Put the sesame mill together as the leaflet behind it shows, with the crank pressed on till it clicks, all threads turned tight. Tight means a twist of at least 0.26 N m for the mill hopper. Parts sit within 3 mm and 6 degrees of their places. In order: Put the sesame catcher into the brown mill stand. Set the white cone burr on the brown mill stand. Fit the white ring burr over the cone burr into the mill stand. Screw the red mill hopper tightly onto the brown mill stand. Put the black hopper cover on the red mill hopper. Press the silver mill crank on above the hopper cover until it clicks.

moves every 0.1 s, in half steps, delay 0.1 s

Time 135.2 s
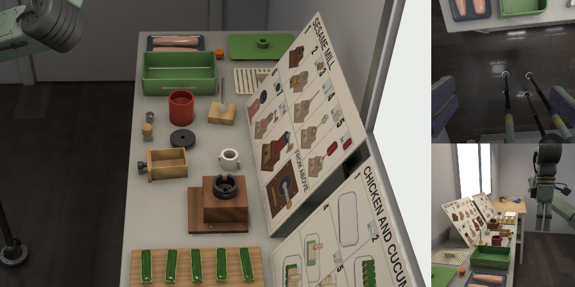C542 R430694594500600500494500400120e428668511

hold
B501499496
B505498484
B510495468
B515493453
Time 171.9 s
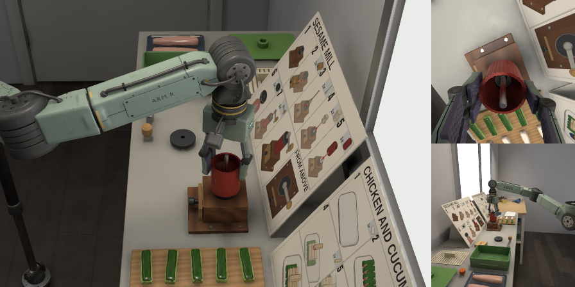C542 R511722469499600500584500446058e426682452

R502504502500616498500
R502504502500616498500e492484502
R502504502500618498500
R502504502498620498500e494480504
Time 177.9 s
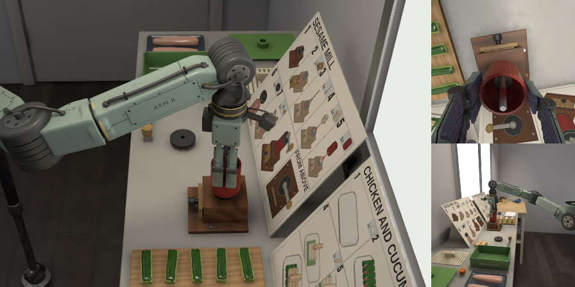C542 R512723469500600500512500599058e427689451

R500502502500560500500e498494500
R500502502500588500500
R500502502500606500500e494488500
R500502502500616500500
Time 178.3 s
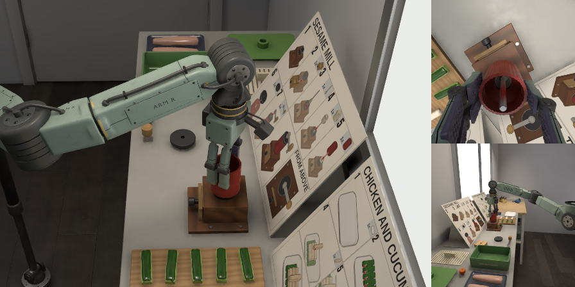C542 R512723469500600500562500578058e427687451

R500502502500618500500e496488502
R500502502500618500500
R500502502500616500500e496488502
R502502502500616500500
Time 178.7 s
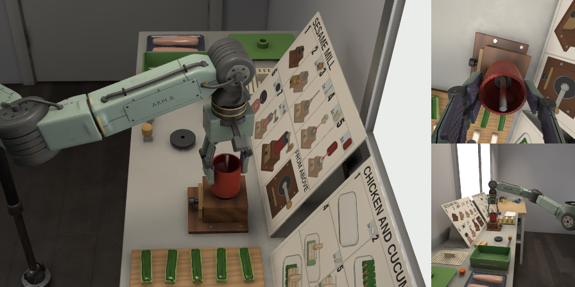C542 R512723469500600500600500506058e426685451

R502502502500616500500e494486502
R502502502500618500500
R502502502500616500500e492486502
R502502502500616498500
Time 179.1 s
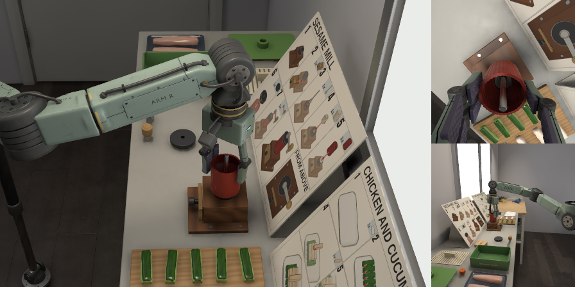C542 R511723469500600500573500431058e425682452

R502502502500618498500e494480504
R502502502500616500500
R502502502500616500500e496482506
R502502502500614498500
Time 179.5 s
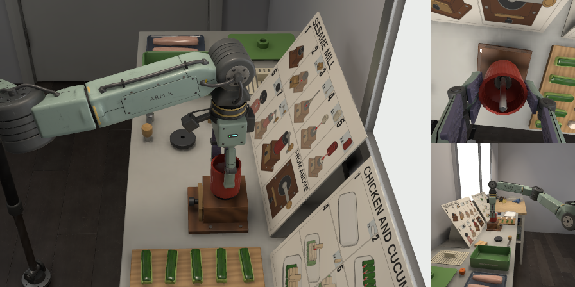C542 R511723469500600500508500400058e425680452

R502502502500616498500e496478506
R502502502500618500500
R502502502500616500500
R502502502500616500500e502504500
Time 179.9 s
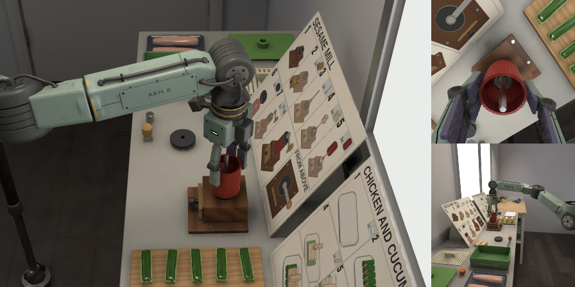C542 R511723470500600500425500434058e424675454

R502502502500616500500
R502502502500616500500
R502502502500618500500e502500500
R502502502500618500500
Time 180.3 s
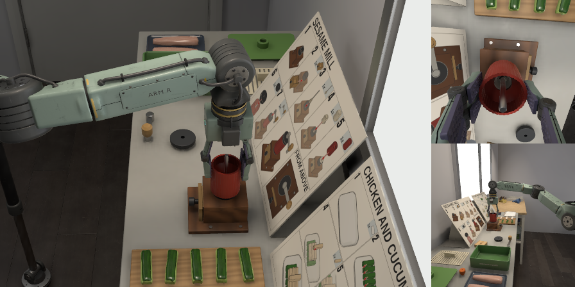C542 R511723470500600500400500500058e424676454

R502502502500614500500
R502502502500600500500
R502502502500580500511e498484508
R502502502500546500500
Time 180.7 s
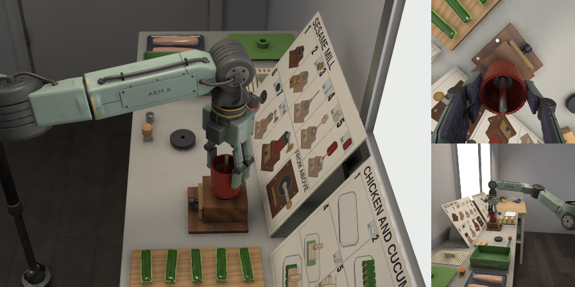C542 R512724470500600500431500572059e423674454

R500500500500518500500
hold
R498500498500496500500
R500500500500474500500
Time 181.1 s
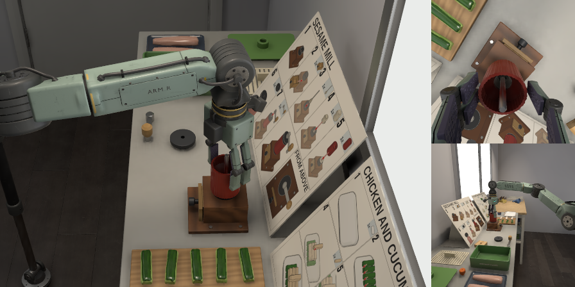C542 R512724470500600500437500578069e423673455

R500502500500448500500
R500500500500422500500e504514496
R500500500500404500500
R502500500500396500500e504514496
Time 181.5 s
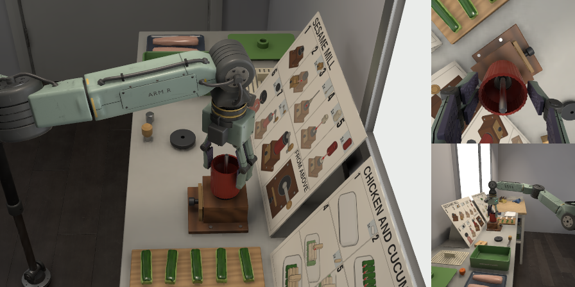C542 R512724470500600500407500537069e424676454

R500502500500394500500
R500500500500396500500
R500500500498394500500e504514496
R500500500498394500500
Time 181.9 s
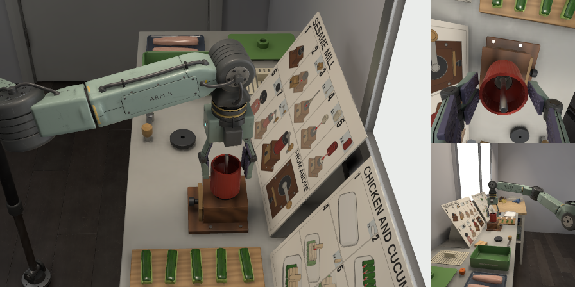C542 R512724470500600500404500472069e424679453

R500500500500396500500e504512498
R500500500500396500500
R500500500500400500500e504512498
R500500500500410500500
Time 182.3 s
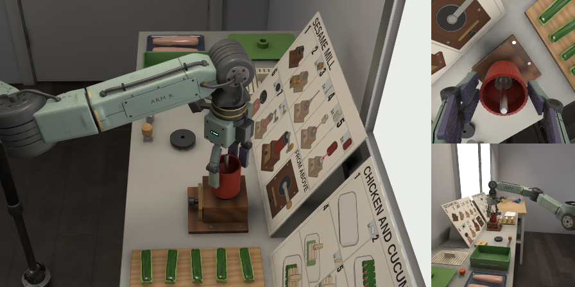C542 R512724470500600500457500410069e425682452

R500500500500430500500
R500502500500460500500
hold
R500500500500498500500
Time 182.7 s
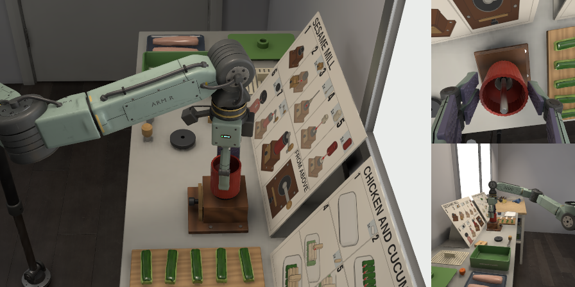C542 R512724470500600500489500401069e426684451

R500498500500500500478
hold
R500500500
hold
